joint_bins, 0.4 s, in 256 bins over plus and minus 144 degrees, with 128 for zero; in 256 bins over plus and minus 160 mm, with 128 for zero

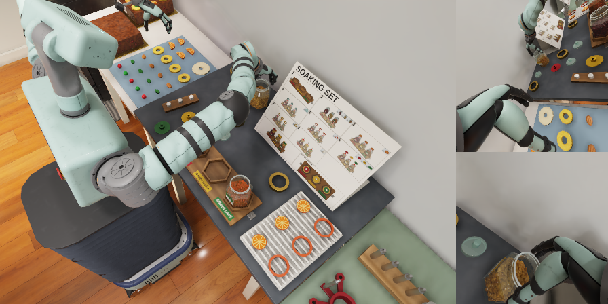R joints 108 25 -97 57 95 -75 97, 682 -21 948, 0 0 -100, 98 -21 0, 80, tips 13 -7 104, 18 86 105, 4 85 105. L joints -36 112 51 104 142 -62 -7, 458 367 1053, 0 -1 -100, -76 65 0, 75, tips 12 5 104, 18 -83 105, 3 -83 105. Torso joints 207. Base. Camera 76 -599 1745, 33 42 -84, 81 -59 2

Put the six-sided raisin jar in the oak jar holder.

128 128 128 128 128 128 128 250 128 129 128 128 126 128 128 128 128 128 128 128 128 128 128 128 239 128 128 128 128 128 128 128 128 128 128 128 128 128
